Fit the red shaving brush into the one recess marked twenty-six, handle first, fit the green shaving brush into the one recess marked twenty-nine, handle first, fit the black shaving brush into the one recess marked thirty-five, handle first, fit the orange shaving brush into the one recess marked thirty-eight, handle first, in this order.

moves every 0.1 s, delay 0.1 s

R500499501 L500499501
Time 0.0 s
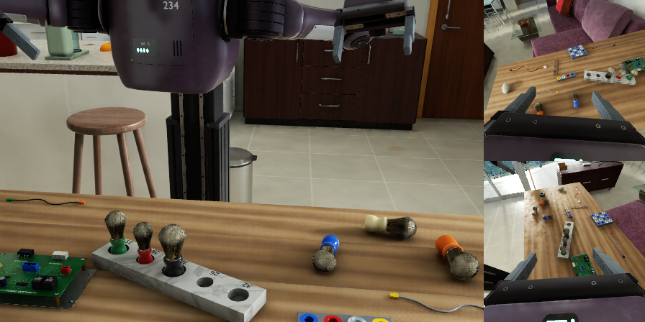C521 R405534451574562475470498405110e331516537 L556533465481561424409518538110e572534579

B498501496
B495505487
B490510474
B484514461
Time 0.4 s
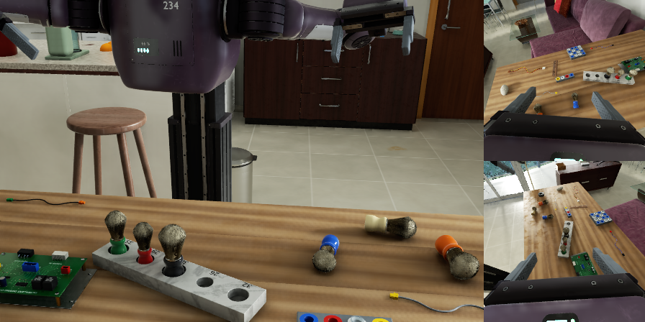C521 R402534454573562472466498406110e333516544 L554533463478562425411518542110e574534576

L502500503 B479518450
B476522441
B474526434
R501500500 B472528429
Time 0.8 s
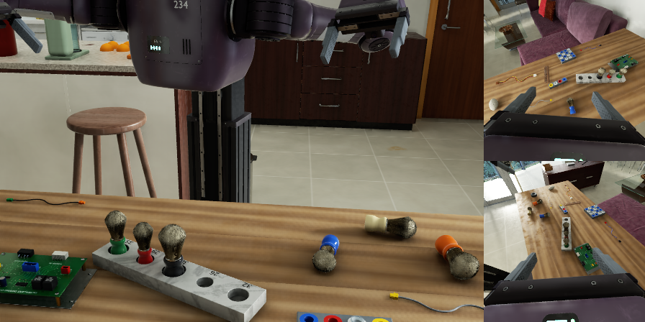C521 R396534474567562459450498413110e343516573 L546533456465561429419518556110e586534563

B471528426
B471528425
B472528427
B474526432
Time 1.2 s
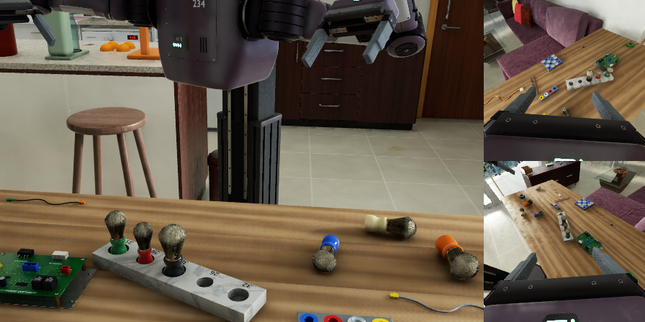C521 R392534499556562445432498427110e363516608 L534533448450562439434518573110e597533543

B476523439
B479519448
B483515458
B488511470
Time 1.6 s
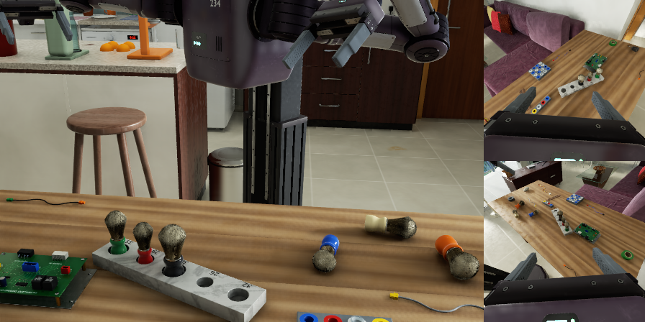C521 R393534518547562437421498439110e381516630 L525533443440562449447518583110e603533527

B493506483
hold
hold
R499500502
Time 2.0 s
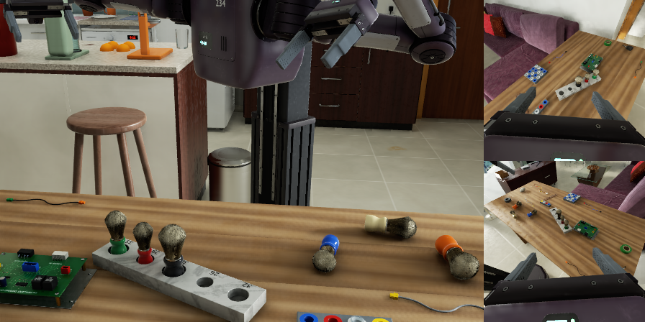C521 R393534521545562435419498442110e385516634 L523533443439562450450518584110e603533525

hold
hold
hold
hold
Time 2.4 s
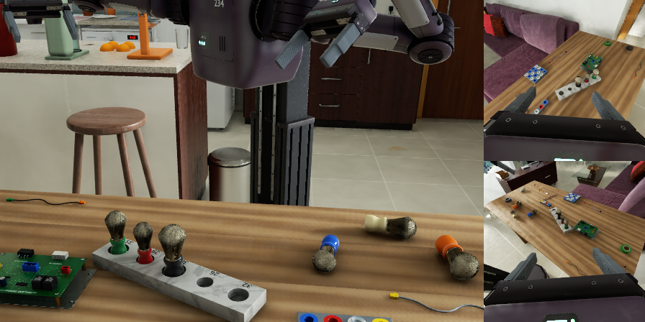C521 R393534521545562435419498442110e385516634 L523533443439562450450518584110e603534525

hold
hold
L500500501
L498501499501499500500
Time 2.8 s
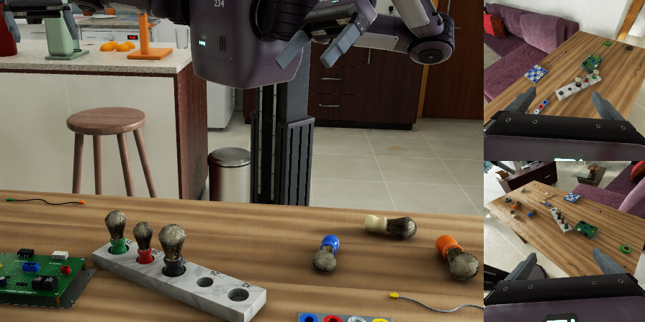C521 R393534521545562435419498442110e385516634 L523533443439562450450518584110e603534525

L494503495502498499500
L490506491503497498500
L486510488504496498500
L481514486505495498500
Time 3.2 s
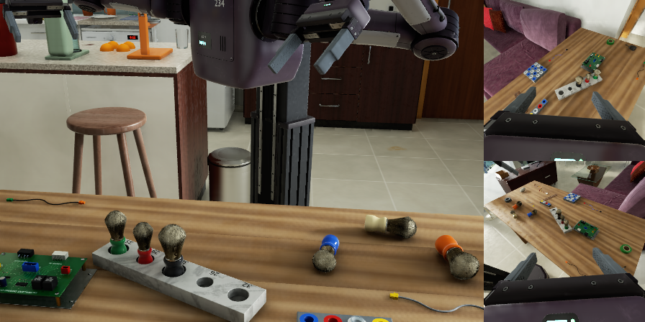C521 R393534521545562435419498442110e385516634 L518536439442565451446515583110e603529518

L477518485505494497500
L474522485506493497500
L470527486506493497500
L467531488506492497500
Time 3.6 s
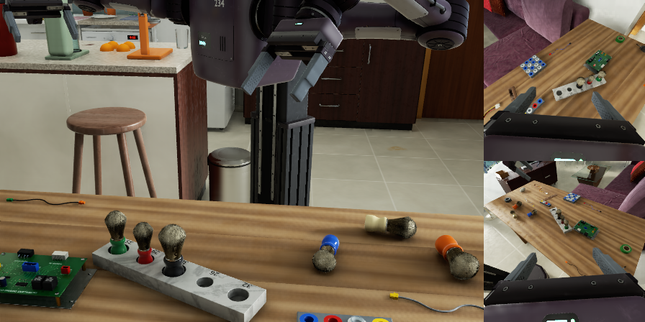C521 R393534521545562435419498442110e385516634 L507546431450572452439510579110e600521502

L465536492506491497500
L463540496506491497500
L463543501505491498500
L465546506504492498500
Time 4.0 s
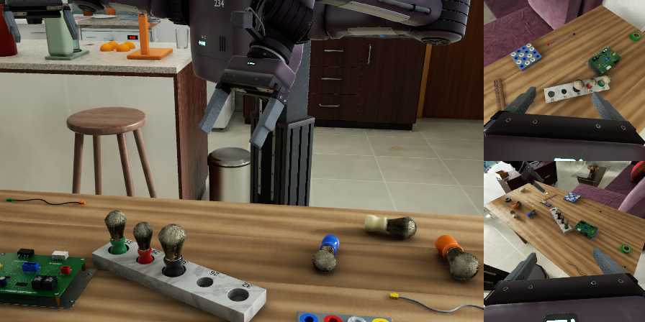C521 R393534521545562435419498442110e385516634 L490564428460579453429506571110e589518482

R501499502 L467547511504492498500
L469547515504492499500
L472545519503493499500
L477541521502493500500
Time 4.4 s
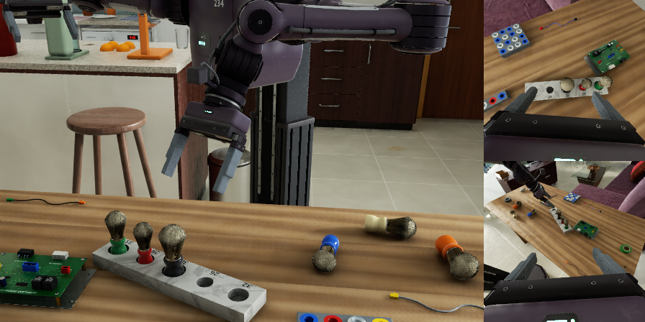C521 R393534521545562435419498442110e385516634 L476585434467582454422503562110e574522467

L480537523502494500500
L484532522502496501500
L487526520502497501500
L491520517501497501500
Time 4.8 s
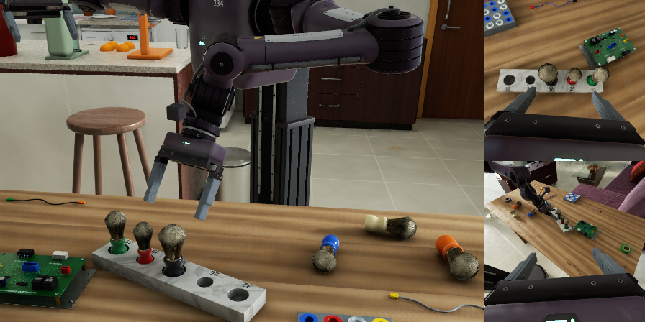C521 R393534521545562435419498442110e385516634 L469600443470584454417501556110e562528461

L494514513501498500500
L497507507501499500500
L499502503
hold
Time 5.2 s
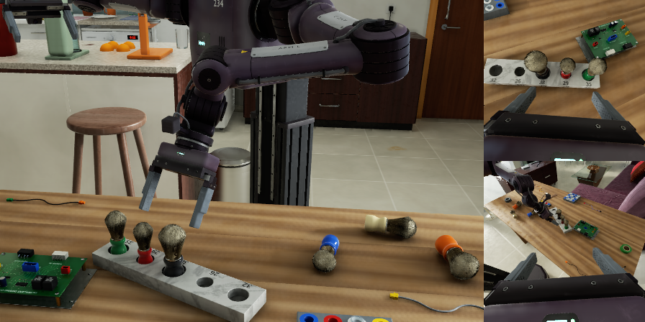C521 R393534521545562435419498442110e385516634 L467604446471584454416500554110e559531459

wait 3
L501499501
L501498502
hold
hold
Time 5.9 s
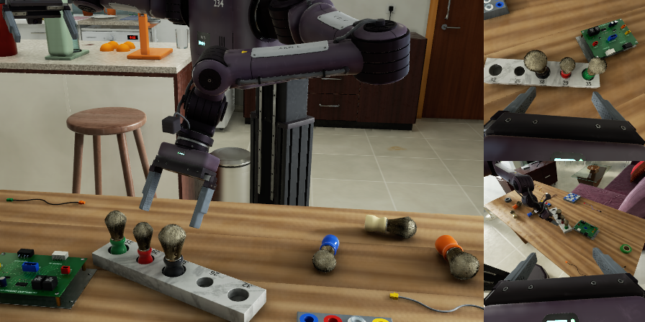C521 R393534521545562435419498442110e385516634 L467604446471584455416500554110e559531459

hold
L501499500500500500460
L501499500500500500460
L501499501499500500460
hold
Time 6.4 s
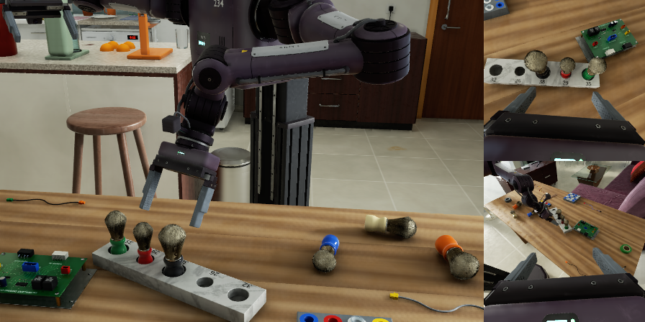C521 R393534521545562435419498442110e385516634 L467604446471584454416500554110e559531459

L500500501
L500500500500500500460
L501500501500500500460
L501499501
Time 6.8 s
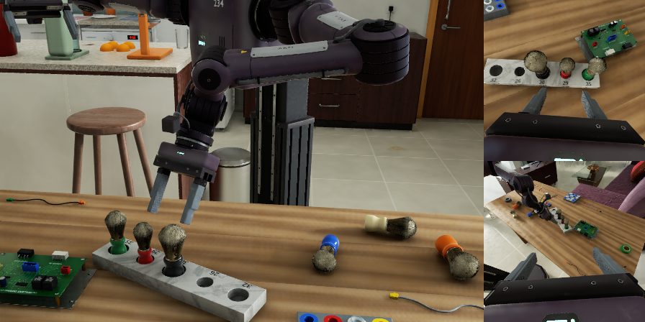C521 R393534521545562435419498442110e385516634 L467604446471584454416500554054e559531459

hold
hold
L498503497
L493510491
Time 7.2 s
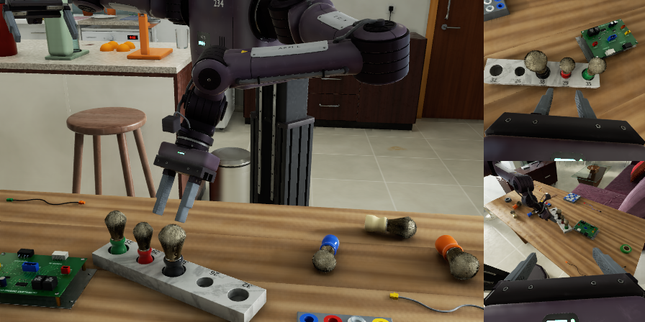C521 R393534521545562435419498442110e385516634 L466605446471584454416500554043e558531459

L489515485
L487517481500500501500
L487516481
L489513484
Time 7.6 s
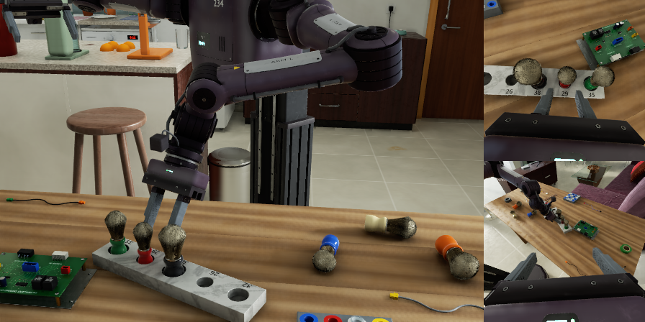C521 R393534521545562435419498442110e385516634 L461612438470584454416500554043e555534458

L492509487
L495505491
L497502495
L499501499
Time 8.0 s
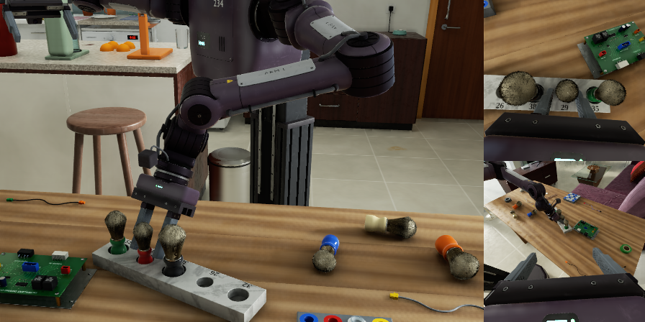C521 R393534521545562435419498442110e385516634 L458615433470584454416500554043e552536457

hold
L501499501
L501499501500500500460
L500499501500500500460
L500499501500500500460
hold
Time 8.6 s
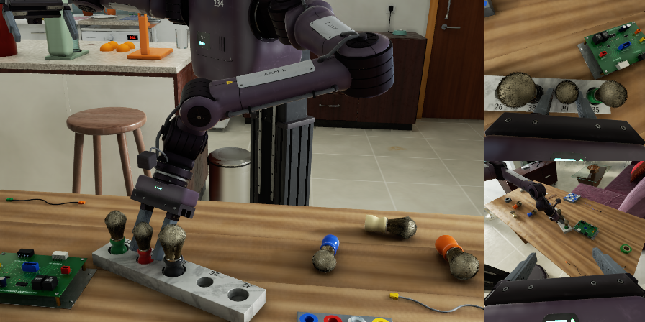C521 R393534521545562435419498442110e385516634 L458615433470584454416500554043e552536457

hold
L501499501499500500464
hold
L501499501500500500500
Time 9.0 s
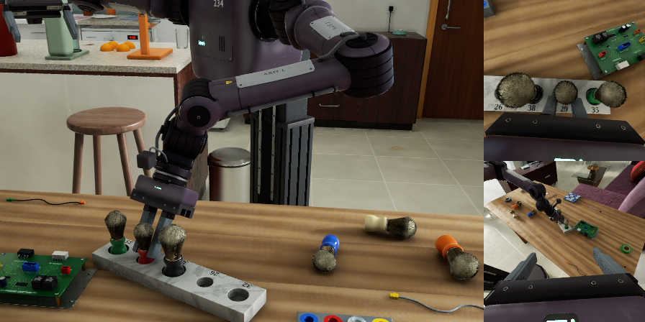C521 R393534521545562435419498442110e385516634 L458615433470583454416500554023e552536457

hold
hold
L501489500
L502478501
L510472507500499500500
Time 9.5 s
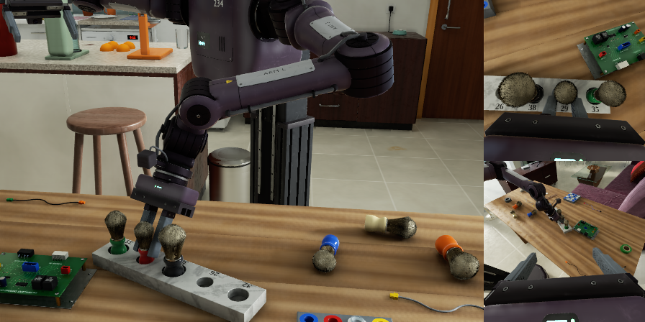C521 R393534521545562435419498442110e385516634 L458612433470583454416500554023e553535457

L520471514500498500500
L532479517500497500500
L541489514500497500500
L545496502500497500500
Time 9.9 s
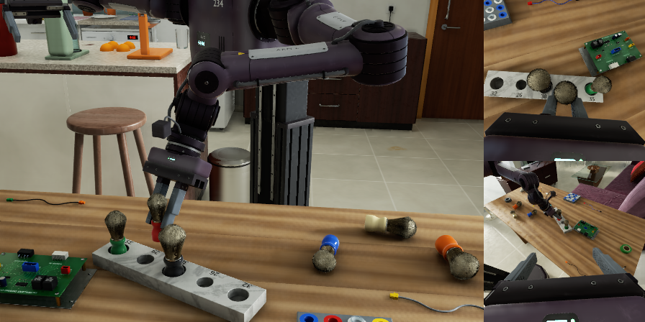C521 R393534521545562435419498441110e385516634 L468602438471583453414500552023e564528461

L543499487500498500500
L533502472500498500500
L522504462500498500500
L509507458500497500500
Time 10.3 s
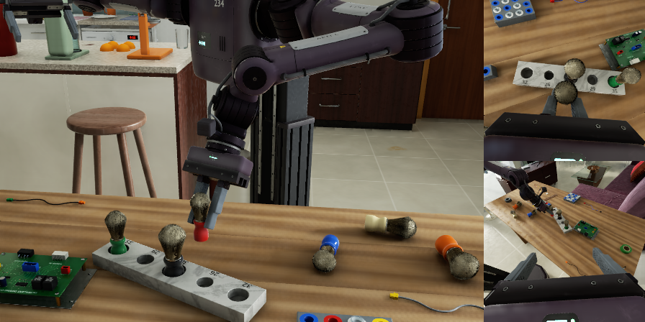C521 R394534521545562435419498442110e385516634 L485602431473583452413500548023e576522469

L500511462
L498515477
L500516491499499500500
L501509499
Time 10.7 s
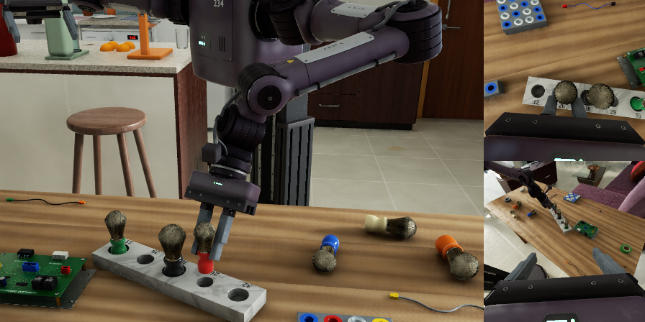C521 R393534521545562436419498442110e385516634 L486609417475584451411500546023e573524467

hold
hold
hold
hold
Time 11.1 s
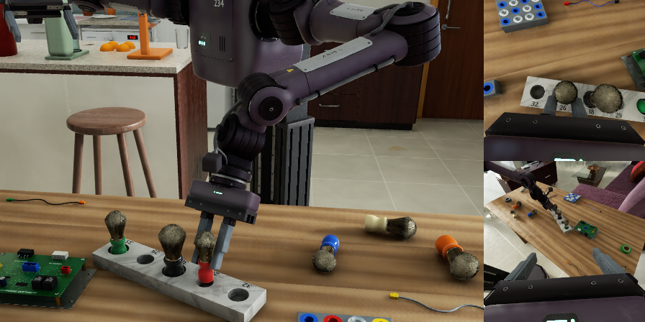C521 R393534521545562435419498442110e385516634 L486610417475583451411500546023e573524467

hold
L500500501
L500502501501500500500
L500504501
L500504501
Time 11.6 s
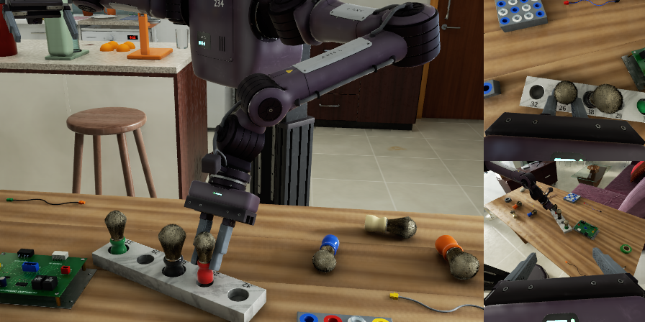C521 R393534521545562435419498442110e385516634 L485611417475584452411500546023e572525466

L500504501
L501504501
L501504502
L500505502
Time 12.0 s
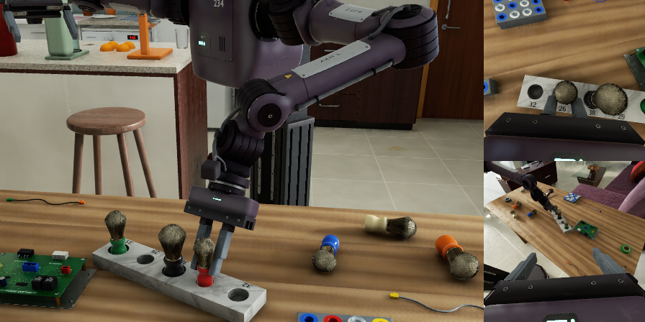C521 R393534521545562435419498442110e385516634 L485613417475584452411500546023e572525466

L500505501
L501504501
L501502501
hold
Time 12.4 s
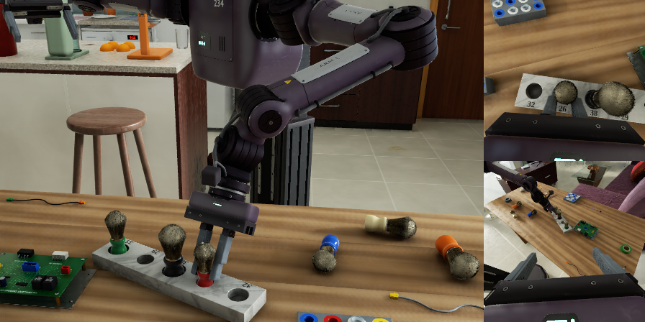C521 R393534521545562435419498442110e385516634 L485615417475584451411500546023e572526466

hold
hold
L500501501500500500515
hold
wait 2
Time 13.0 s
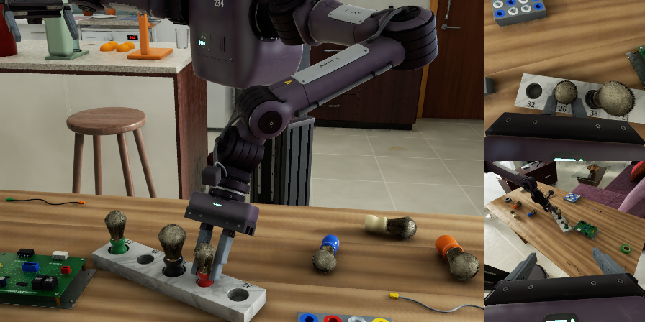C521 R393534521545562435419498442110e385516634 L485615417475583451411500546027e571526466

hold
hold
hold
hold
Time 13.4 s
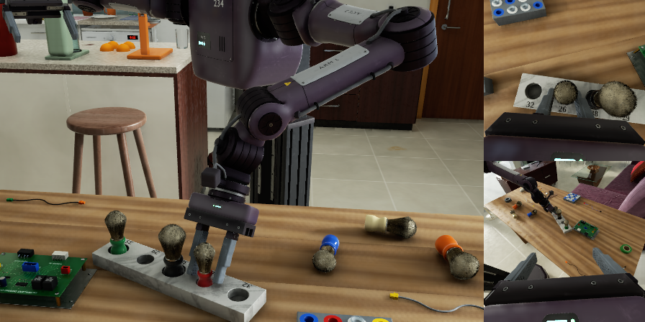C521 R393534521545562436419498442110e385516634 L485616417475584451411500546038e571526466

hold
hold
L506493511
L510487522
L510482533
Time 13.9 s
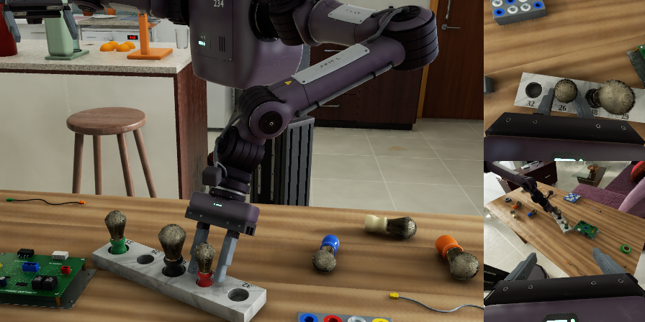C521 R393534521545562436419498442110e385516634 L487614420475584451411500546038e574523468

L505480540500501500504
L485485538500503500500
L464493533500505500507
L453497529500505499500
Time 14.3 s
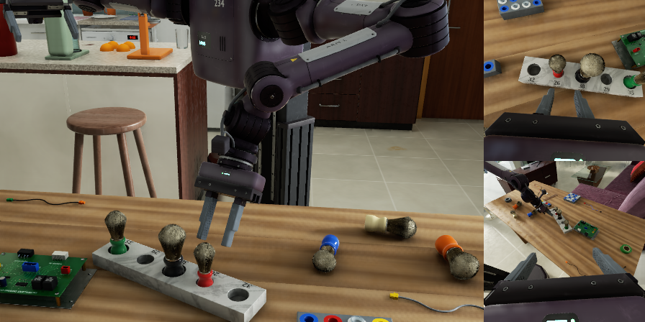C521 R394534522545562435419498442110e385516634 L484607435473583452413500548038e573524466

L452498528500505499500e452524475
L452497528500505500500
L456496527500505500500
L463498524500504500500
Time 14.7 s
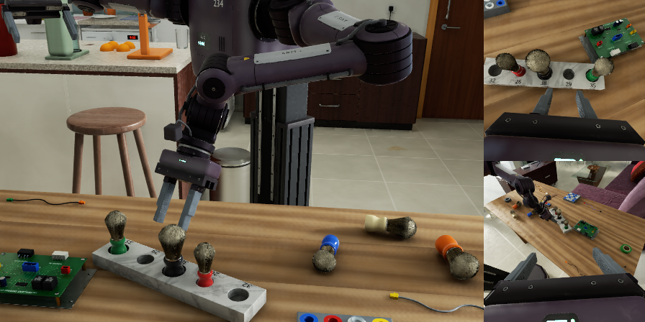C521 R393534521545562436419498442110e385516634 L462607447470584454417500555045e552534457

L472499518500503500500
L485499510
hold
hold
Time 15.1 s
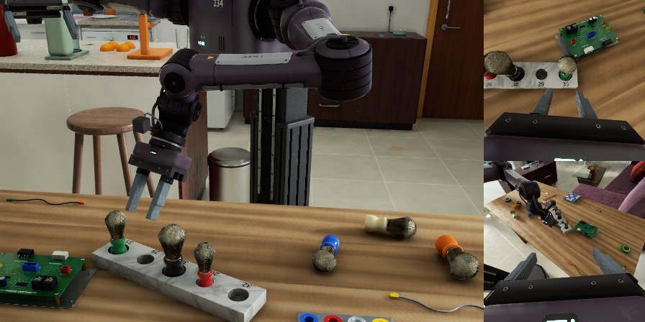C521 R393534521545562435419498442110e385516634 L452606453469584455419500558045e543537455

hold
hold
hold
L495505494
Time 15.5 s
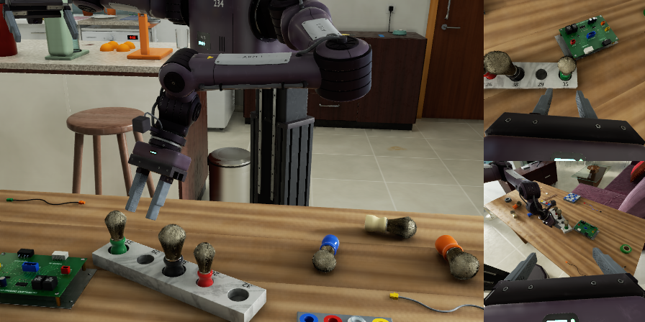C521 R393534521545562435419498442110e385516634 L452606453468584456419500558045e543537455

L491510487
L488512483
L488513482
L489512485
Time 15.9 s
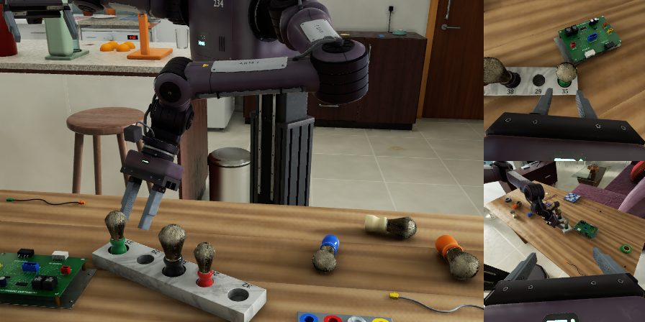C521 R393534521545562435419498442110e385516634 L448611447469584456419500558045e541539455

L491509488
L494506491
L497504494
L498501498
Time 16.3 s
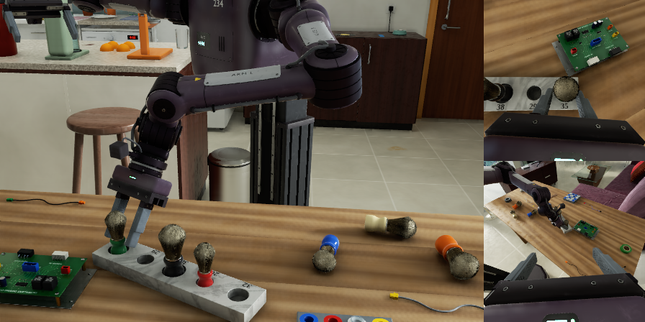C521 R393534521545562435419498442110e385516634 L444615442469584456419500558045e539540455

hold
hold
L501499501500500501460
L501499500500500501460
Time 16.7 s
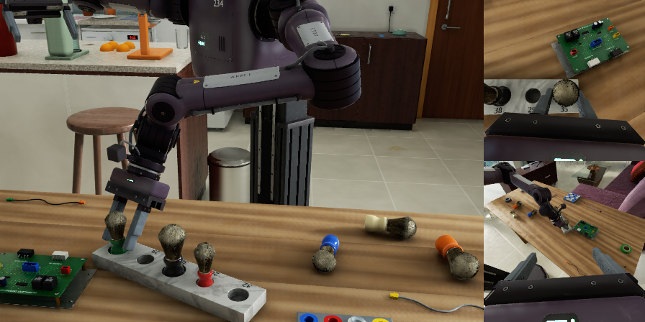C521 R393534521545562435419498442110e385516634 L444615441468584456419500558045e539540455

L501499501500500500460
hold
L501499501500500500460
L501499500500500500472
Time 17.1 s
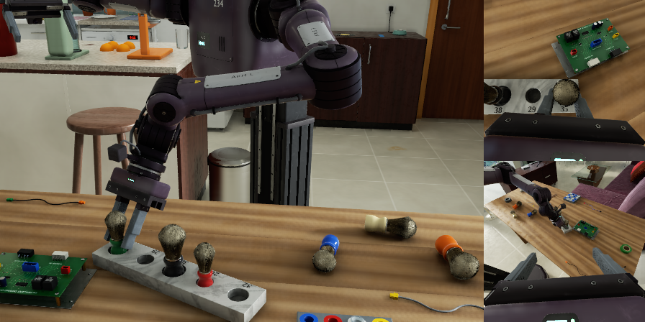C521 R393534521545562435419498442110e385516634 L444615441468584456419500558026e539540455

hold
hold
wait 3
L500489501
L502479500
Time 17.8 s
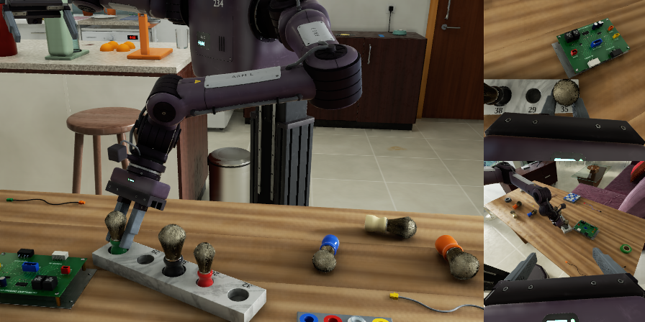C521 R393534521545562435419498442110e385516634 L444615441468584456419500558026e539540455

L511473495500499500500
L521474489500497500500
L529487483500497500500
L531501481500497500500
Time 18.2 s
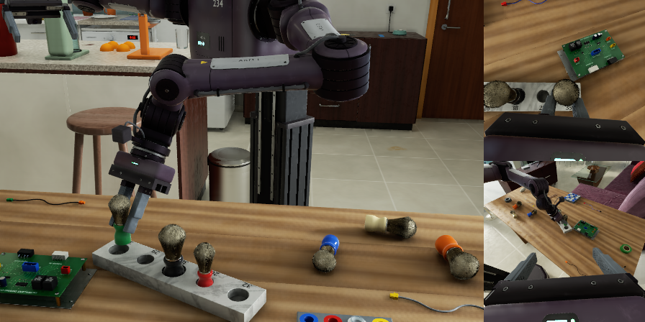C521 R393534521545562435419498442110e385516635 L450604438469584455417499556026e547535456

L522512487
L510516494
L503511499
L501503501
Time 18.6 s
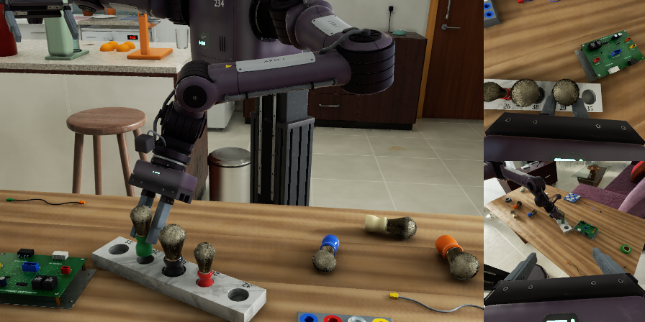C521 R393534521545562435419498442110e385516634 L458610433470584455416500554026e552535457

hold
hold
hold
L501501501
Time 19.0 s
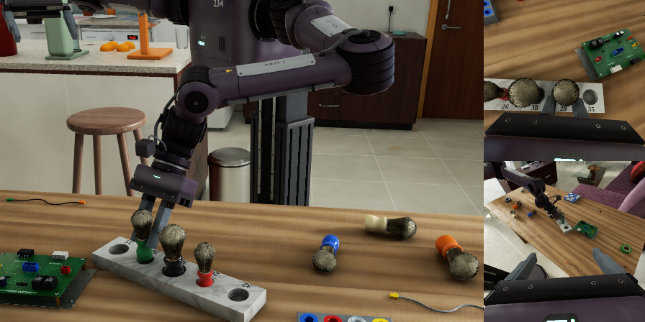C521 R393534521545562435419498442110e385516634 L458610433470584454416500554026e553535457

L500502501
L500503501
L501504501
L501505501
